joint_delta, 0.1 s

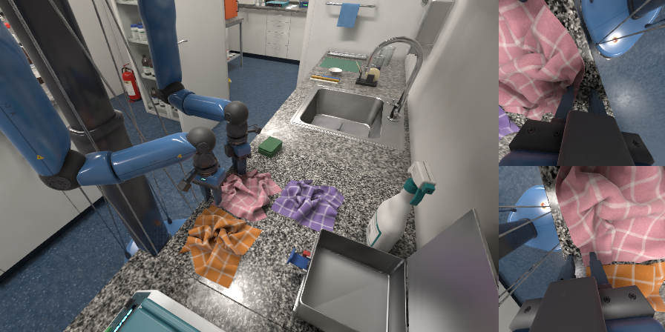R joints -39 -8 108 -2 -99 -50, 326 -25 13, 4 0 -100, 100 -3 4, 30. L joints -16 -13 113 1 -98 -112, 347 137 13, 3 -2 -100, -79 61 -4, 30. Torso joints 816. Base. Camera 614 -431 580, -28 70 -66, 93 38 1

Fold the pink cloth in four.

R503502493504502498497 L499505490501500501496 T499 B500500500
